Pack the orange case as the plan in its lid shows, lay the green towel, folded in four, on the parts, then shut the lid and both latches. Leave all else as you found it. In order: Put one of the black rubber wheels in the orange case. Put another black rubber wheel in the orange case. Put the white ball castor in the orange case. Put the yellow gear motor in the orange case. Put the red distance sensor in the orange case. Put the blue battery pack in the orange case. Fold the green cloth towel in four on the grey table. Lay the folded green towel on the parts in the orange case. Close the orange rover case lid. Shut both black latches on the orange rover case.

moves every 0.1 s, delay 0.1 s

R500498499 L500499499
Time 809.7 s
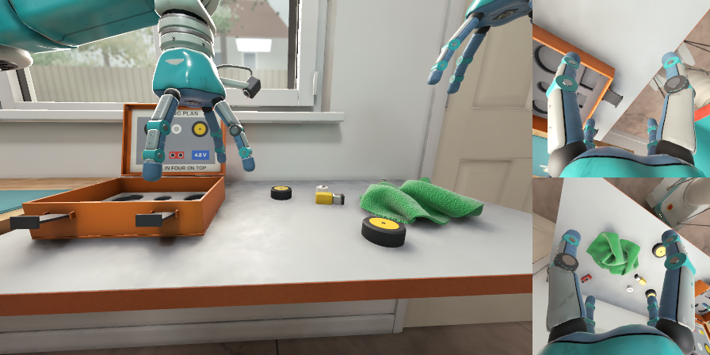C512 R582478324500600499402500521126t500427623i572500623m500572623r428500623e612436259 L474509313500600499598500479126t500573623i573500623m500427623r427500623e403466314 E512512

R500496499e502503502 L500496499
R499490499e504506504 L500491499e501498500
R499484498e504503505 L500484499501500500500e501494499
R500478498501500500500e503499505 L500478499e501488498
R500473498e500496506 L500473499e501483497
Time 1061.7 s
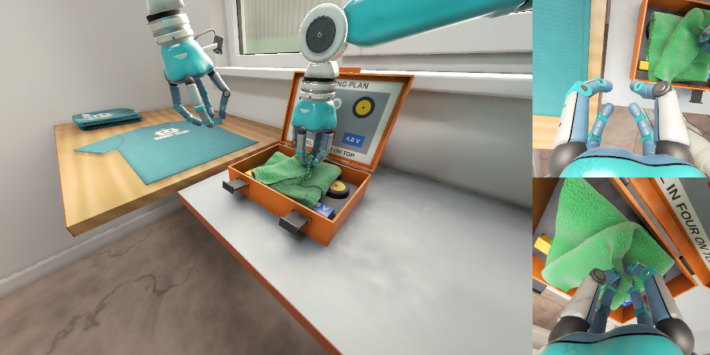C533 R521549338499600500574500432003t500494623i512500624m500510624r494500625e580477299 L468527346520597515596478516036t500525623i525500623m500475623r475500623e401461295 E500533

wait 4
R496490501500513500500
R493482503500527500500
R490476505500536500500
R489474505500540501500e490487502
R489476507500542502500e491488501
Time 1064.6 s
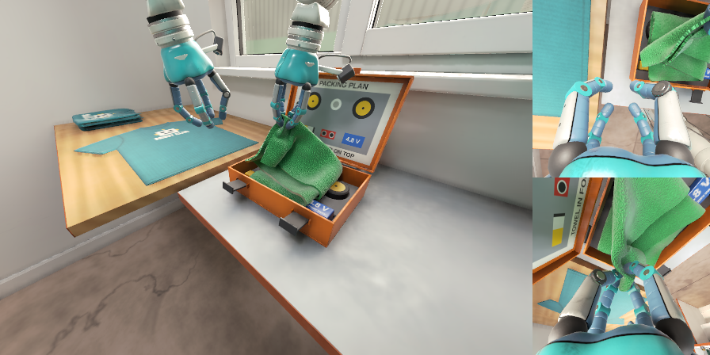C533 R509529349484598507417490446000t500496623i513500625m500510623r493500625e575469300 L468528346520597515596478517036t500525623i525500623m500475623r475500623e401461295 E500533

R523483487
R523483487499501500500
R522484487498503501500
R521486487496506502500
R521488487493510503500
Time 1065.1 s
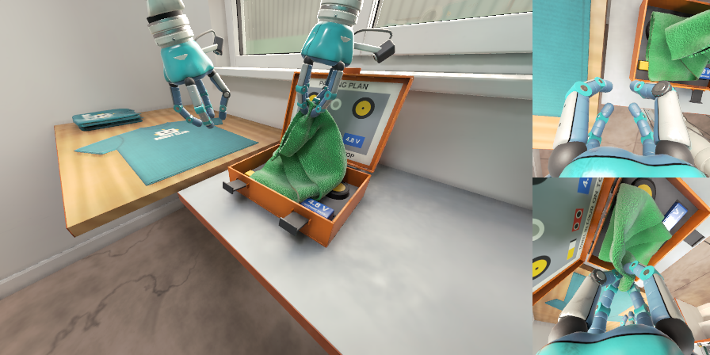C533 R521521343483598506416489447000t500496623i513500625m500510623r493500625e589464297 L468528346520597515596478516036t500525623i525500623m500475623r475500623e401461295 E500533

R521489488491511504500
R520490488491511504500e519496492
R518492489492510502500
R514493490493508502500
R508496494496505501500
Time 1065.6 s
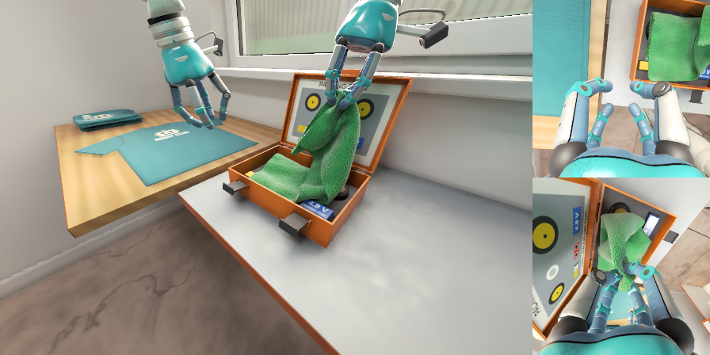C533 R531517337478597496408478466000t500496622i513500625m500510623r493500625e600463293 L468528346520597516596478516036t500525623i525500623m500475623r475500623e401461295 E500533

hold
hold
R500498499
hold
hold
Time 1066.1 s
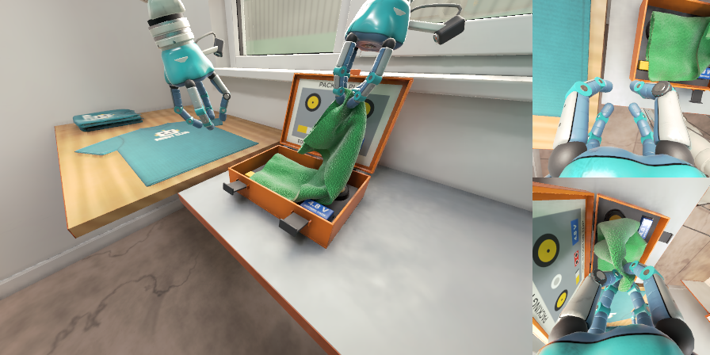C533 R534516335477597493407476471000t500496622i513500625m500510623r493500625e602463292 L468528346520597515596478516036t500525623i525500623m500475623r475500623e401462295 E500533

hold
hold
hold
hold
hold
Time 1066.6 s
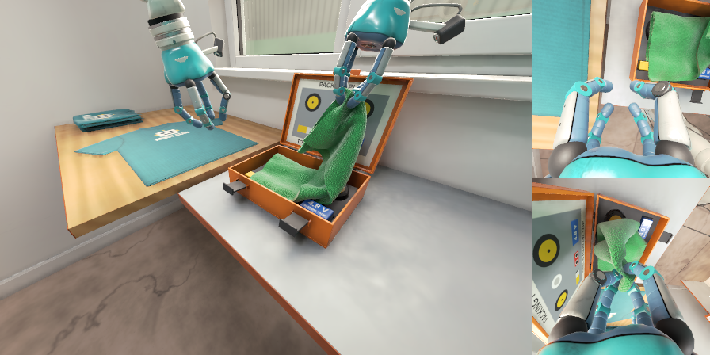C533 R534516335477597494407476471000t500496622i513500625m500510623r493500625e602463292 L468528346520597515596478516036t500525623i525500623m500475623r475500623e401462295 E500533

L503498498503509499500t500504500i504500500m500496500r496500500
L507498496506519497500t500513500i513500500m500487500r487500500
L512498493511529495500t500517500i517500500m500483500r483500500
L516497492516537494500
L518496491520541494500i508500500m500492500
